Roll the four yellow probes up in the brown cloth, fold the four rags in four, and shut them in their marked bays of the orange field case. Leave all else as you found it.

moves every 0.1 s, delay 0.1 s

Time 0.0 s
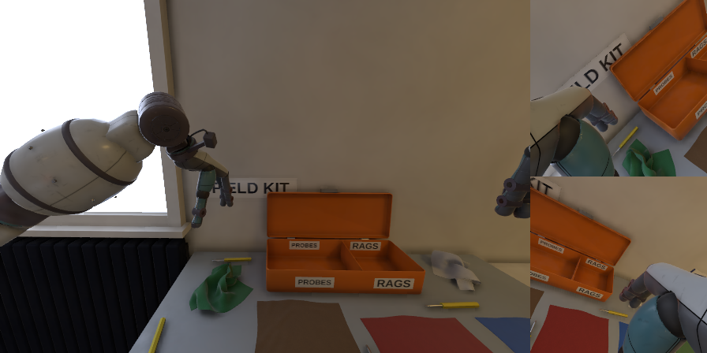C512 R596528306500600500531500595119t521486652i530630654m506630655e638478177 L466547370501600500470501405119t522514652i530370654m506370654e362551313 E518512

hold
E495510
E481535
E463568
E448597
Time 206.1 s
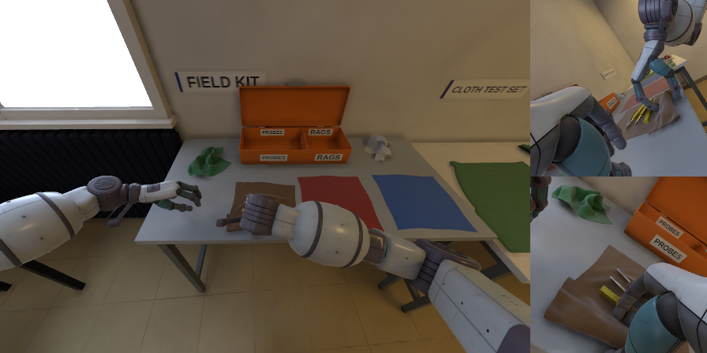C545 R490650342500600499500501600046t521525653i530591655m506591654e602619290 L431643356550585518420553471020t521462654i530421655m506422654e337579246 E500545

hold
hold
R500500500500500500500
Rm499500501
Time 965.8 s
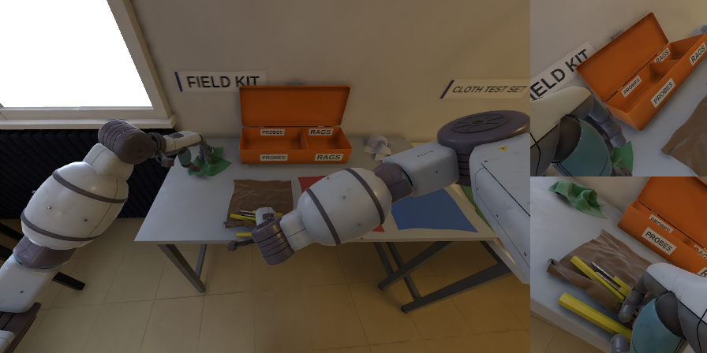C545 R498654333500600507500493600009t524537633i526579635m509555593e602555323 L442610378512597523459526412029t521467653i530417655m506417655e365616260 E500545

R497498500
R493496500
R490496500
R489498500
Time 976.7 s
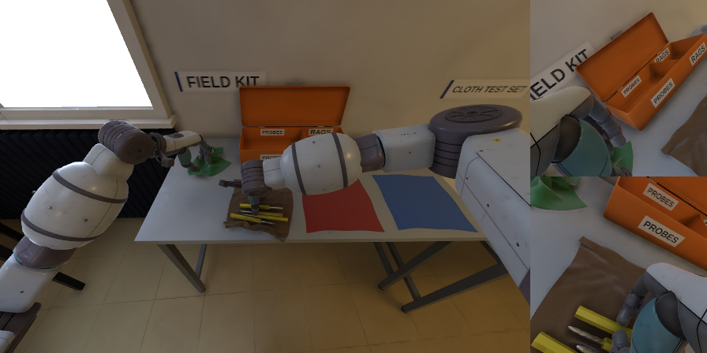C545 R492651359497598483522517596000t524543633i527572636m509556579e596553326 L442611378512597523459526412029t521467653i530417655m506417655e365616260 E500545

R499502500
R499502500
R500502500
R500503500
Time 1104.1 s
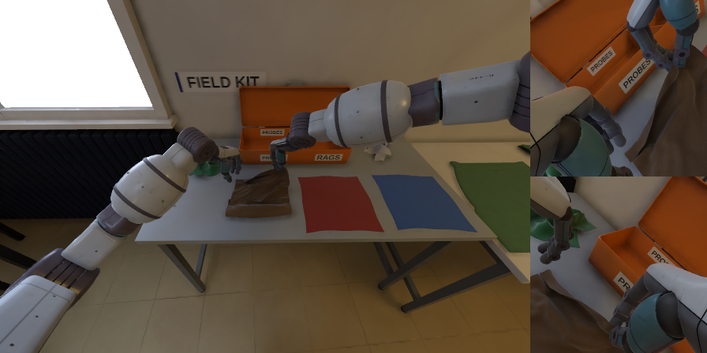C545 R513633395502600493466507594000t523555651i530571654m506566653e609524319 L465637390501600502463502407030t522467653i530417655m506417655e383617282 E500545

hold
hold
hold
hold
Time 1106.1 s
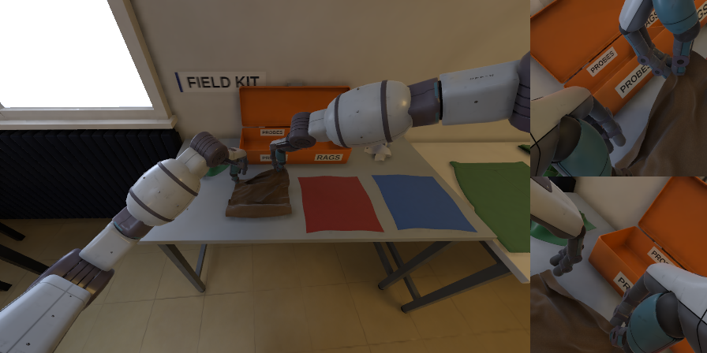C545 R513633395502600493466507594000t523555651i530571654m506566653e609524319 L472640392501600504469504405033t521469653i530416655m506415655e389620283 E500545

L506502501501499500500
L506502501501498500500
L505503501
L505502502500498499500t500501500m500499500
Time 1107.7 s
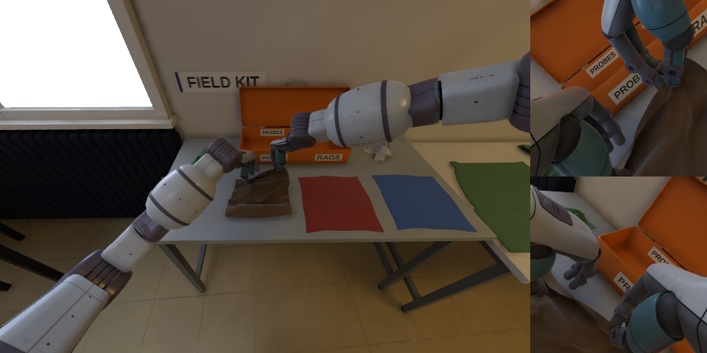C545 R513633395502600493466507594000t523555651i530571654m506566652e609524319 L481644395501600508478508403035t521469653i530414655m506414655e397625285 E500545

L504505502
L503505503
L503505502
L503505502
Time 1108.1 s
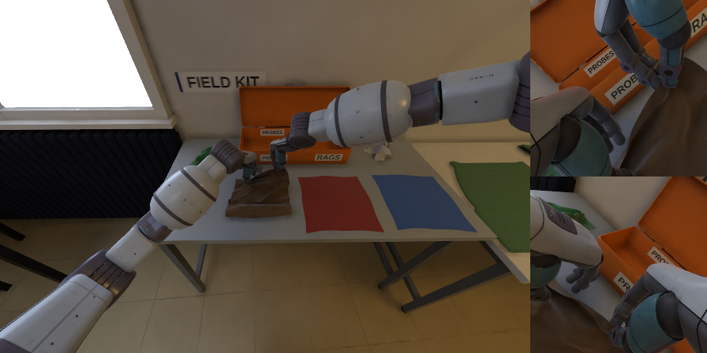C545 R513633395502600493466507594000t523555651i530571654m506566652e609524319 L483646396501600508479508403035t521469653i530414655m506414655e399626285 E500545

L503505502
L503505502i500501500
L503505502
L502505503
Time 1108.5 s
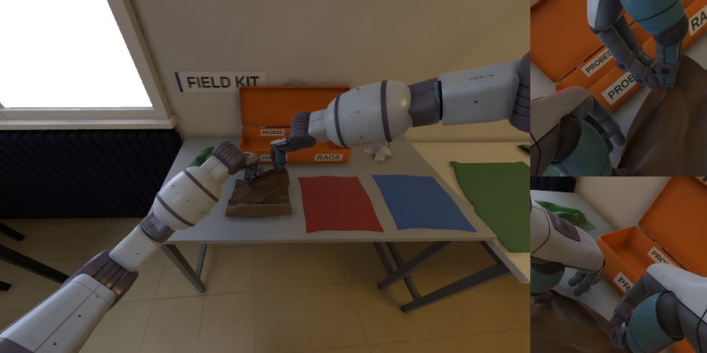C545 R513633395502600493466507594000t523555651i530571654m506566652e609524319 L484648396501600508479508403035t521469653i530414655m506414655e401626285 E500545

L502504504
L501504504t500498500i500502500m500502500
L501503504t500496499i500503499m500502499
L500503505t500498500i500502500m500502500
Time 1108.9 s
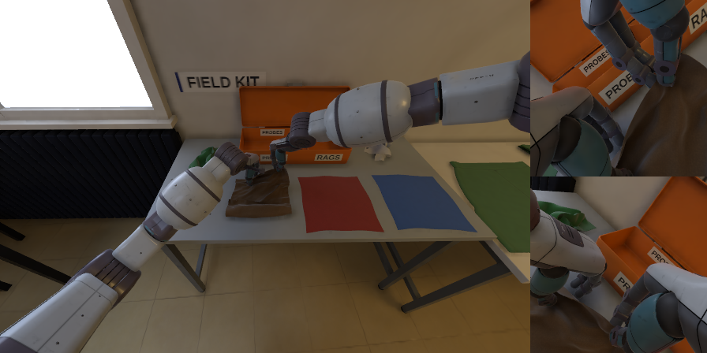C545 R513633395502600493466507594000t523555651i530571654m506567652e609524319 L485650398501600508479508403032t521468653i530416655m506415655e402626286 E500545

L499502506
L499502505t500499500e499497502
L499501504t501493499i500504499m500503499e498497501
L499500503t500499500i500501500m500501500
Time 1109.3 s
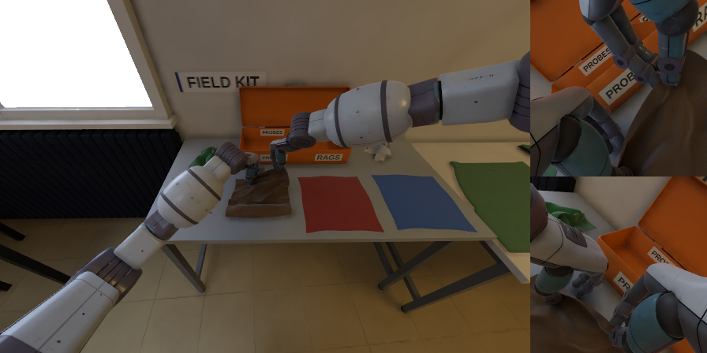C545 R513633395502600493466507594000t523555651i530571654m506567653e609524319 L484651400501600508478508403029t521466653i530417655m506417655e403626287 E500545

hold
hold
hold
Lt500501500
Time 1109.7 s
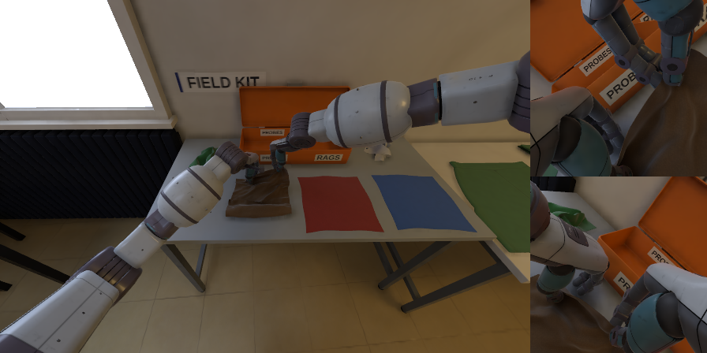C545 R513633395502600493466507594000t523555651i530571654m506567653e609524319 L484651400501600508479508403027t522465653i530418655m506418655e402626287 E500545

hold
hold
hold
hold
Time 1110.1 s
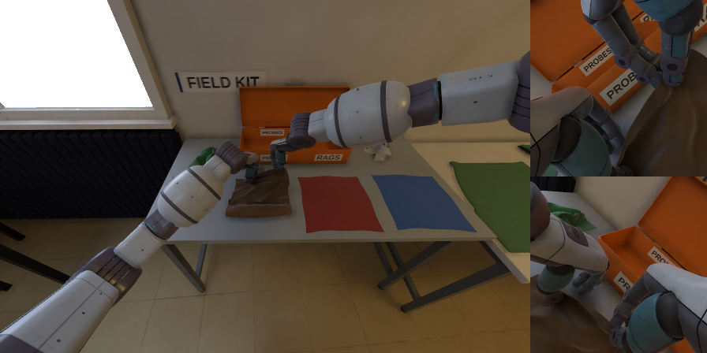C545 R513633395502600493466507594000t523555651i530571654m506567653e609524319 L484651401501600508479508403028t521466653i530418655m506418655e402626287 E500545

hold
hold
hold
hold
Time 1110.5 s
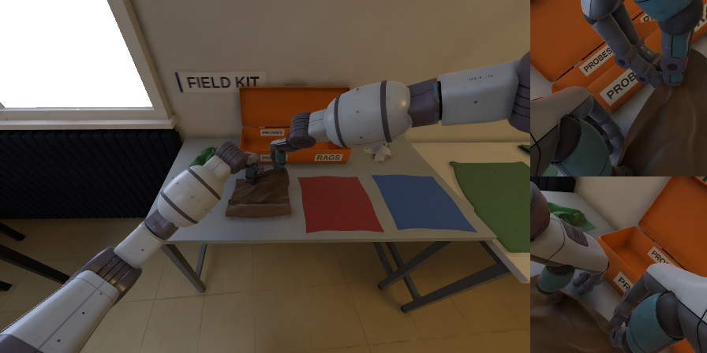C545 R513633395502600493466507594000t523555651i530571654m506567653e609524319 L484651400501600508479508403028t521466653i530418655m506418655e402626287 E500545

hold
hold
hold
hold
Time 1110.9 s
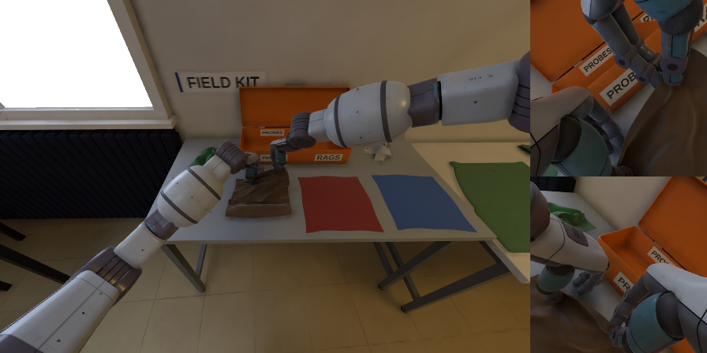C545 R513633395502600493466507594000t523555651i530571654m506567653e609524319 L484651400501600508479508403028t521466653i530418655m506418655e402626287 E500545

hold
hold
hold
hold
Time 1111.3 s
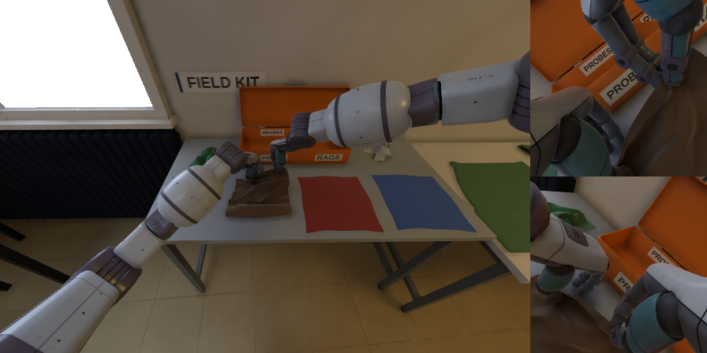C545 R513633395502600493466507594000t523555651i530571654m506567653e609524319 L484651400501600508479508403028t521466653i530418655m506418655e402626287 E500545

hold
hold
hold
hold
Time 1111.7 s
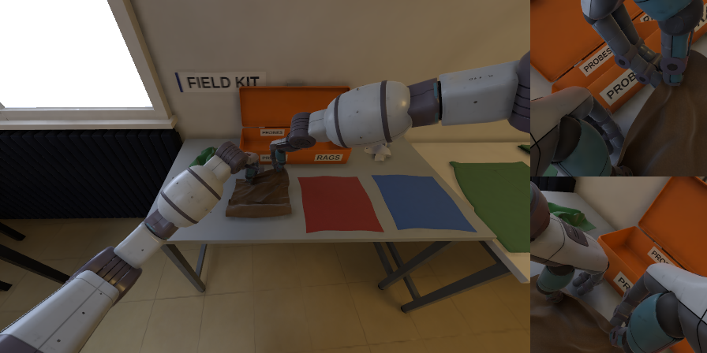C545 R513633395502600493466507594000t523555651i530571654m506567653e609524319 L484651400501600508479508403028t521466653i530418655m506418655e402626287 E500545

hold
hold
hold
hold
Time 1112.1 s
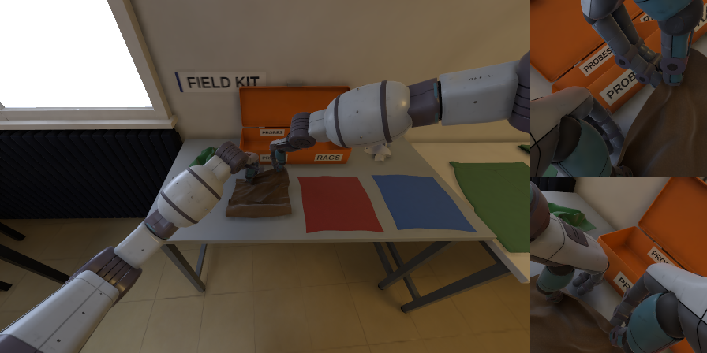C545 R513633395502600493466507594000t523555651i530571654m506567653e609524319 L484651400501600508479508403028t521466653i530418655m506418655e402626287 E500545

hold
hold
L499500500
L497500501501499499500t500499500m500501500
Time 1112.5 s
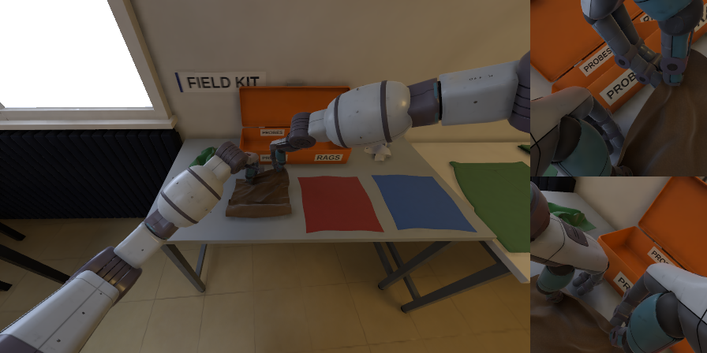C545 R513633395502600493466507594000t523555651i530571654m506567653e609524319 L484651400501600508479508403028t521466653i530418655m506418655e402626287 E500545

L495500502
L494501502i500501500
L494500502t500495499i500504499m500502499
L494501501t500499500i500501500m500501500
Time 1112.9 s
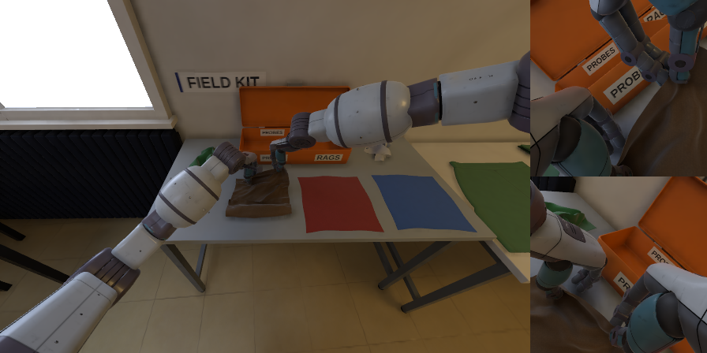C545 R513633395502600493466507594000t523555651i530571654m506567653e609524319 L482651401502600509479509403026t522465653i530419655m506419655e402626286 E500545

L494500501t500501500
L494500501t499500500i499500500
L495500501t500500501i500501500m500501500
L495500501t500498500i500502500
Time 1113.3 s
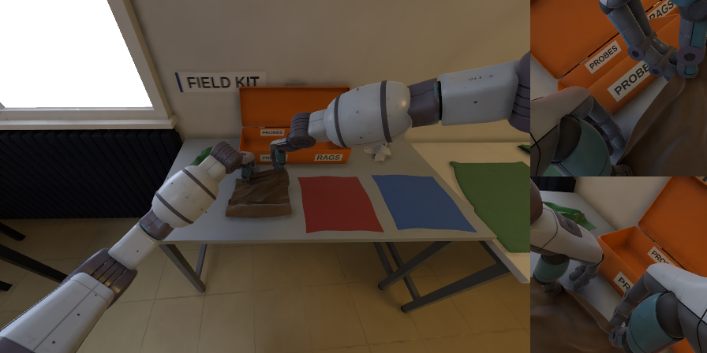C545 R513633395502600493466507594000t523555651i530571654m506567653e609524319 L480651402502600509479509403024t521464653i529420654m506419655e400625286 E500545

L494500501t500500501i501500500
L493500501t500499500
L493501500i500500501m500501500
L494500500i500501500
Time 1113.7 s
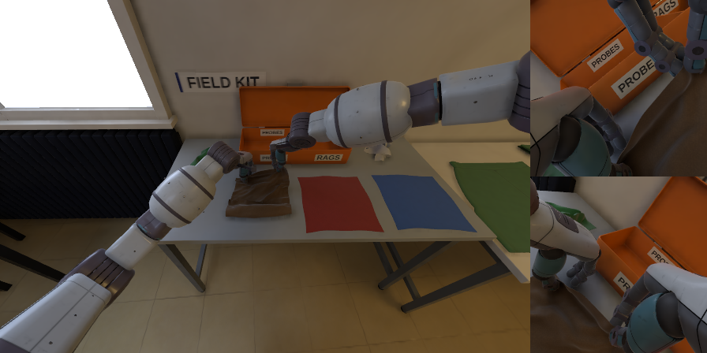C545 R513633395502600493466507594000t523555651i530571654m506567652e609524319 L477651402502600509479509403022t521463654i530421654m506420654e399625285 E500545

L494500500
L494500500
L495501500
L496500500
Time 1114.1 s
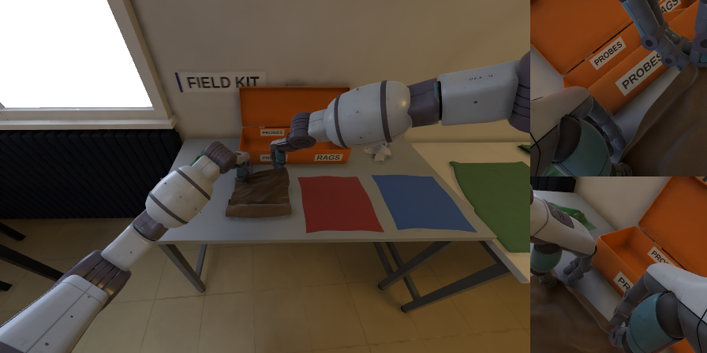C545 R513633395502600493466507594000t523555651i530571654m506566652e609524319 L475651402502600509480509403021t521463653i530422654m506421654e397625284 E500545

hold
L499500500
hold
hold
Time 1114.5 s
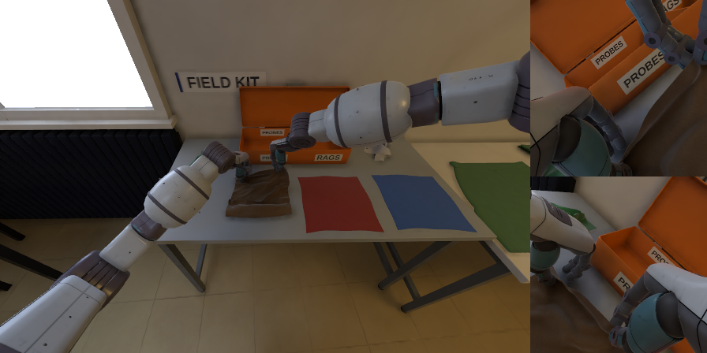C545 R513633395502600493466507594000t523555651i530571654m506566652e609524319 L474651402502600509479509403021t521463653i530422654m506421654e396625284 E500545

hold
hold
hold
hold
hold
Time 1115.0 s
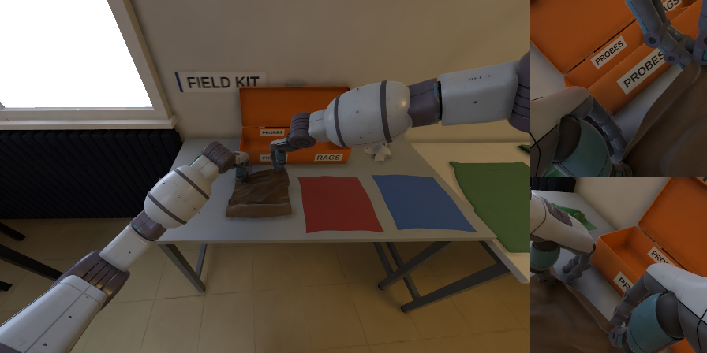C545 R513633395502600493466507594000t523555651i530571654m506566652e609524319 L474651402502600509479509403021t521463653i530422654m506421654e396625284 E500545

hold
hold
hold
hold
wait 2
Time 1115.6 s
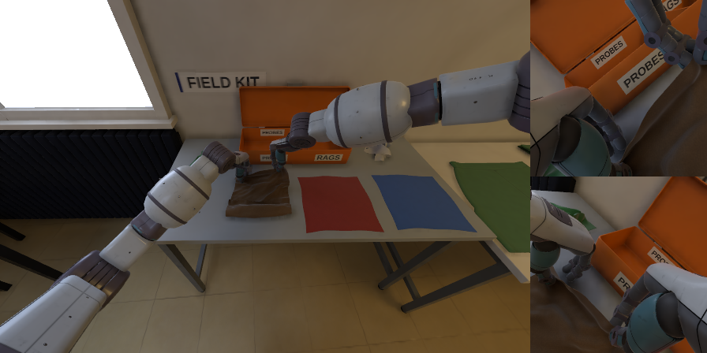C545 R513633395502600493466507594000t524555651i530571654m506566652e609524319 L474651402502600509479509403021t521463653i530422654m506421654e396625284 E500545

hold
hold
hold
hold
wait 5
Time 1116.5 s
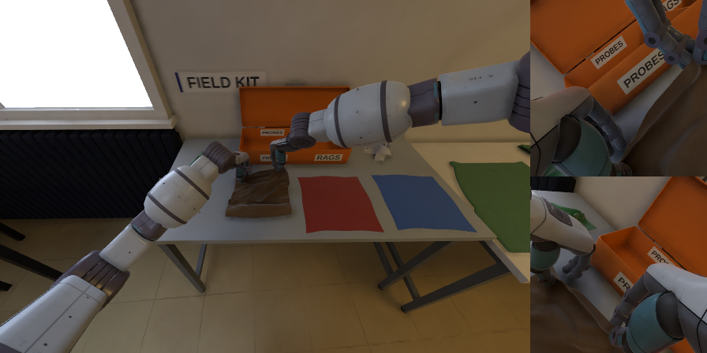C545 R513633395502600493466507594000t524555651i530571654m506566652e609524319 L474651402502600509479509403021t521463653i530422654m506421654e396625284 E500545

hold
hold
hold
hold
hold
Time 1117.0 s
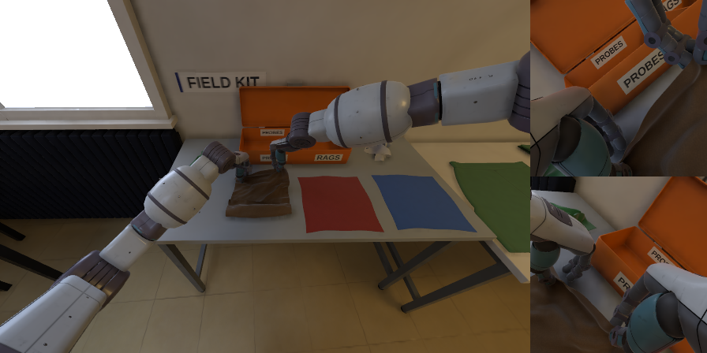C545 R513633395502600493466507594000t524555651i530571654m506566652e609524319 L474651402502600509479509403021t521463653i530422654m506421654e396625284 E500545

Lt500499500
Lt500498500
L500501499499499500500t500493498i500504499m500502499
Lt500498500i500502500m500503500
L500500499t500496499i500502500m500501500
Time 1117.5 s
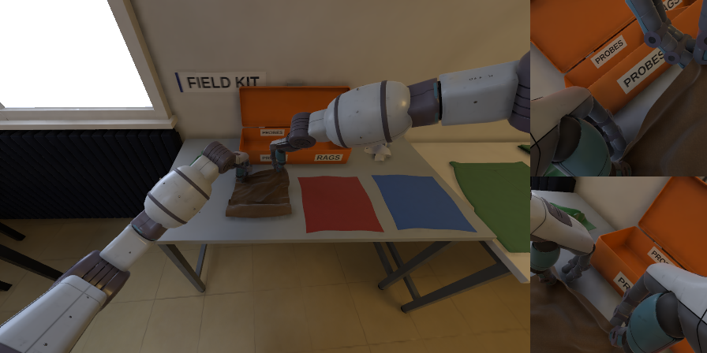C545 R513633395502600493466507594000t524555651i530571654m506566652e609524319 L474652402502600508480508402014t522458652i530424654m506423654e397625284 E500545

L499500499499499500500t501490497i499505498m500503499
Lt500500501i500501500m500502500
L500500499499499501500t500503501i500499501m500500501
L500500498t500499500i500502500m500501500
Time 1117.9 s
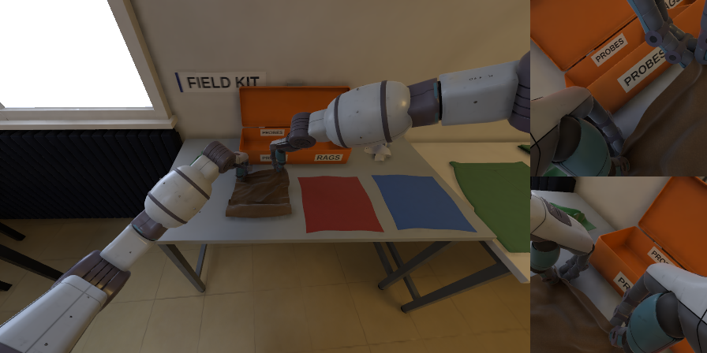C545 R513633395502600493466507594000t524555651i530571654m506566652e609524319 L474652401502600507481507402009t522455652i530426654m506425654e397625284 E500545

L500500498499500500500t500501500i500499500m500501500
L499501499499500500500t500498501i500502501m500505500
L500501499498499500500i500502501
L500501499t500497500i500504500m500505500
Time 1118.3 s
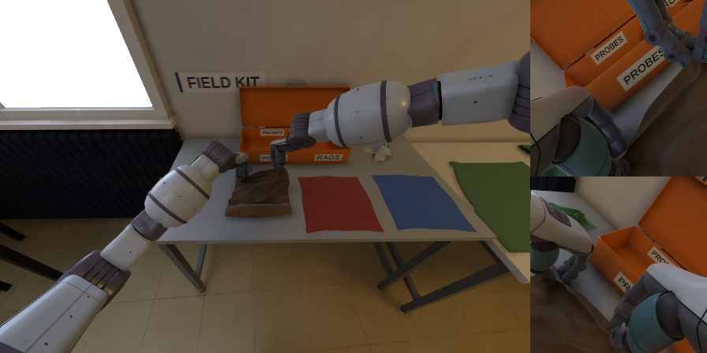C545 R513633395502600493466507594000t524555651i530571654m506566652e609524319 L473652401501600506482506402008t522455653i530426655m506428655e397625285 E500545

Lt500496500i500506500m500505500
L499500499499499501500t500496500i500505500m500505500
Lt500496500i500506500m500505500
Lt499496500i500506500m500505500
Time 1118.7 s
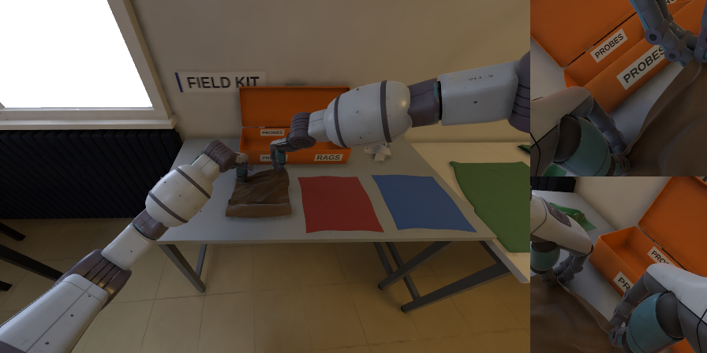C545 R513633395502600493466507594000t524555651i530571654m506566652e609524319 L473652400501600504483504402000t522451653i530432655m506434655e397625285 E500545

Lt499495500i500507499m500505500
Lt500493500
L500501500t501487496i499511496m501504498
Lt502476491i499518493m501509496
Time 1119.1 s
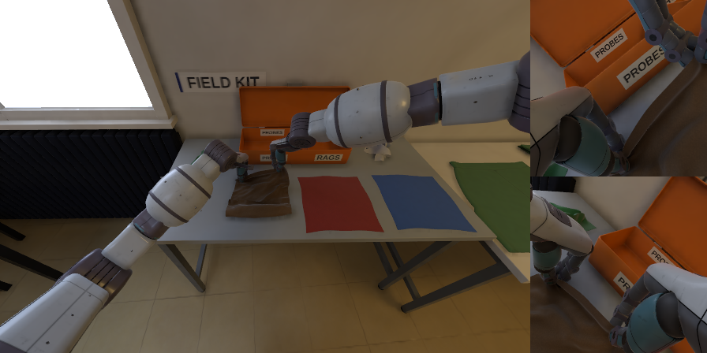C545 R513633396502600493466507594000t524555651i530571654m506566652e609524319 L473652400501600504483504402000t521451655i530434656m505437656e397625285 E500545

Lt503469487i498522491m501511494
hold
hold
hold
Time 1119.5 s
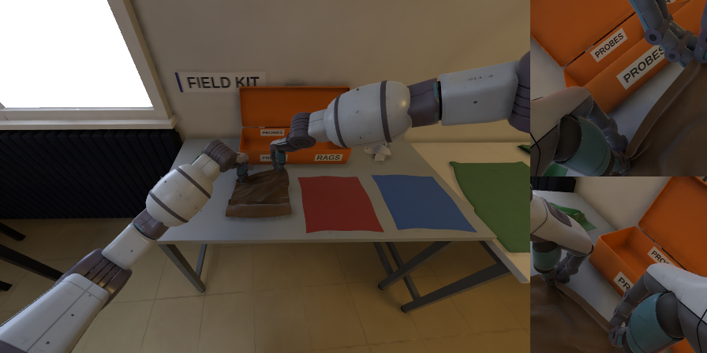C545 R513633395502600493466507594000t524555651i530571654m506566652e609524319 L473652400501600504483504402000t522450654i534438655m506439655e397625285 E500545

L500499500i494518492
R500500500 L500497500
L499494500
R500500499501500500500 L499491500500501500500
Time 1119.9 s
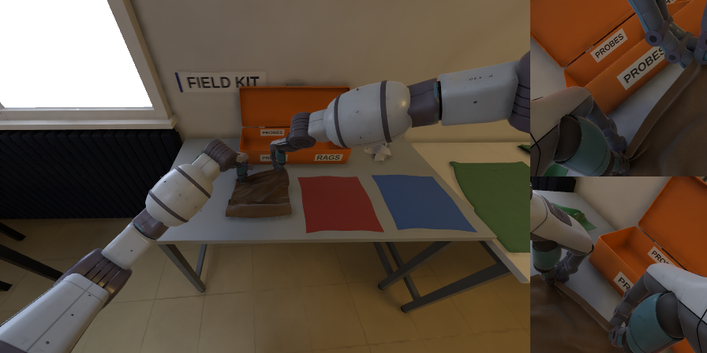C545 R513633395502600493466507594000t524555651i530571654m506566652e609524319 L473651400501600504483504402000t521450654i532438655m506440654e397624285 E500545

L499489499i496519492
R500500498 L499487498
R501500499501500500500 L499487497499501500500
R501500499 L499487497499502500500i495518492
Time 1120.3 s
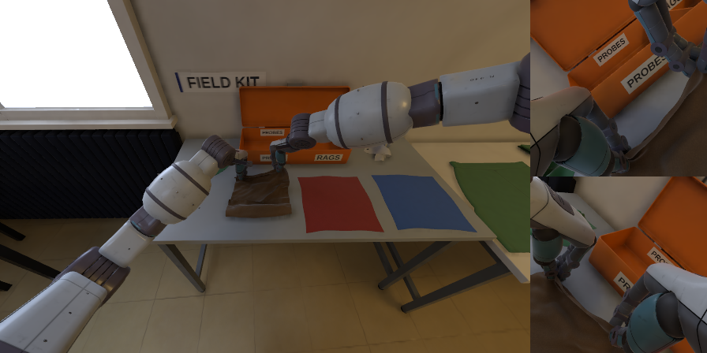C545 R513633395502600494466506594000t524555651i530571654m506566652e609524319 L473647400501600504482504402000t522450655i534438655m506440654e396623286 E500545

L499488497499502500500e494493504
R500500499501500500500 L498488496499502500500
R500499498 L498487495498502500500i501520492
L499487495498502500500
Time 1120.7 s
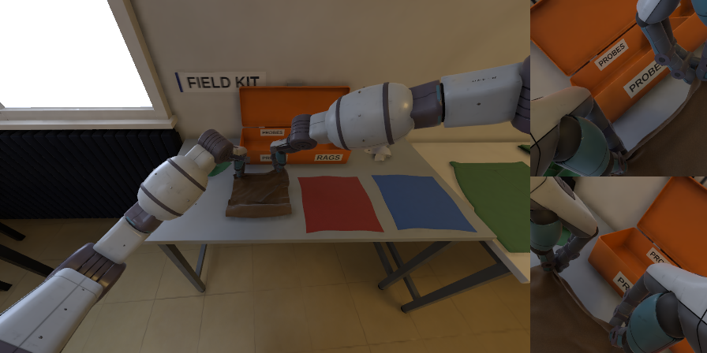C545 R513633395502600496466505594000t524555651i530571654m506566652e610524319 L472642398501600502479502402000t518450654i526437655m505439655e394621287 E500545

L499488496499502501500
R500501499501500501500m500495498 L499492496499502501500
R500501499 L499494497499502500500
L500496498
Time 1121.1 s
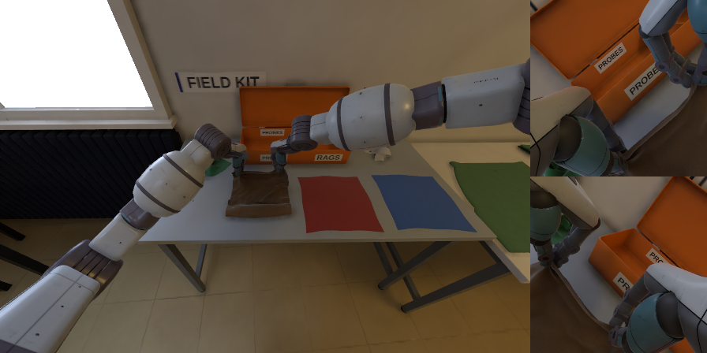C545 R513633394501600497466504594000t524555651i530571654m506566652e611525318 L472637396500600501476501403000t519450654i527437655m505439655e393619288 E500545

Rt501522490 L500497499499501500500
hold
hold
hold
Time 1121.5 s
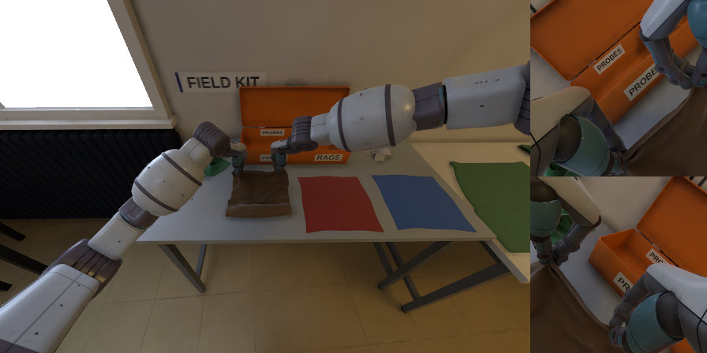C545 R513633394501600497466503594000t524555651i530571654m506566652e611525318 L472636396500600500475500403000t519450654i527437655m505439655e393618289 E500545

hold
hold
hold
hold
hold
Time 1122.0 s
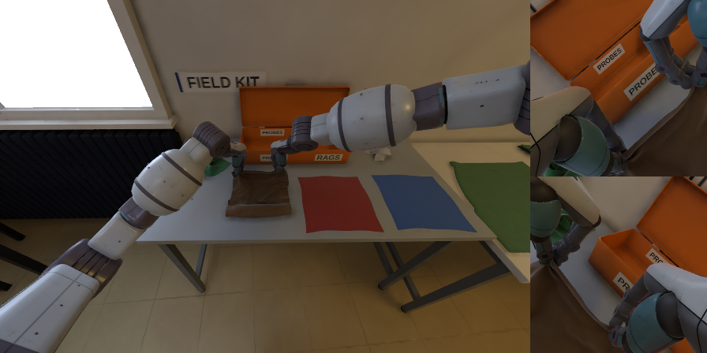C545 R513633394501600497466503594000t524555651i530571654m506566652e611525318 L472636396500600500475500403000t519450654i527437655m505439655e393618289 E500545

hold
hold
R500498498500501500500 L500499498
R500497496501501500500 L500497496501500500500
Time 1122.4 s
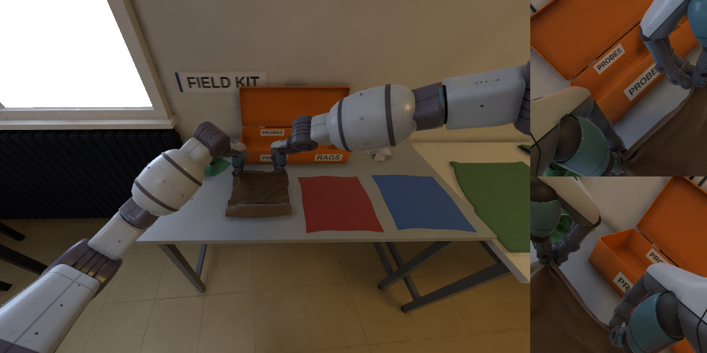C545 R513633394501600497466503594000t524555651i530571654m506566652e611525318 L472636396500600500475500403000t519450654i527437655m505439655e393618289 E500545

R501495493502501500500 L499494493501501500500
R501494490503502501500 L499492491502502500500
R501491488503502502500 L499489488502502499500
R500490485504502502500e510497493 L499488487502502499500
